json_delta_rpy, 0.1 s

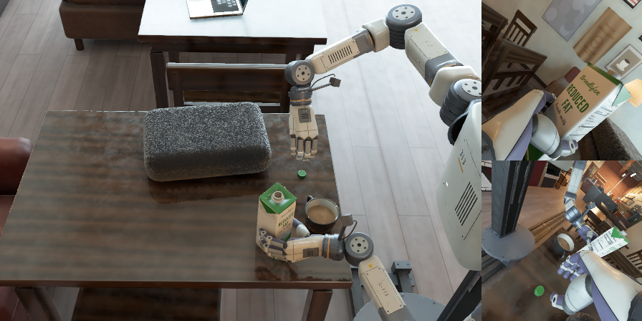R 405 -352 118, 0 0 -100, -14 99 0, 38, tips 15 21 124, 21 73 125, 4 73 125, -13 74 121, -28 76 109. L 510 -93 97, 63 -75 -17, -77 -64 -1, 60, tips 18 -6 124, 20 -82 125, 4 -81 125, -13 -81 121, -28 -79 109. Camera 625 701 1209, -2 -68 -74, -100 1 2

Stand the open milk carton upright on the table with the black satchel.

{"right": {"grip": 0.40}, "left": {"grip": 0.48}}
